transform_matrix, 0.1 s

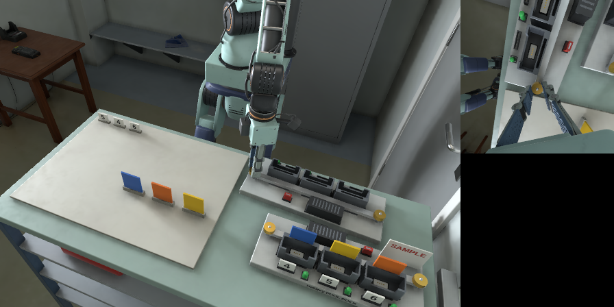R 427 174 943, 0 0 -100, 90 45 0, 25. Base. Camera 1070 284 1616, -69 -20 -70, -32 95 5
matrix: -0.446 0.895 -0.001 0.427 0.895 0.446 0.004 0.174 0.004 0.001 -1.000 0.943; gripper: 0.025
base: 0.000 0.000 0.000

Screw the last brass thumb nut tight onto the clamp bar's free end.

matrix: -0.429 0.903 -0.001 0.427 0.903 0.429 0.004 0.174 0.004 0.001 -1.000 0.943; gripper: 0.035
